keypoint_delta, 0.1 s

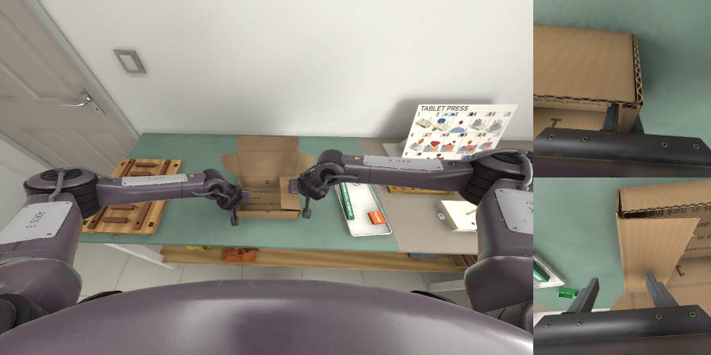R 133 594 377, 0 86 52, -100 0 0, 72. L -116 669 381, 0 86 51, -100 0 1, 9. Base. Head 0 54. Camera 693, 0 81 58, 100 0 0

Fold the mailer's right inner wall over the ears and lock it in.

R502501501505499499496500500 L501508500510499501492499501 B500500500
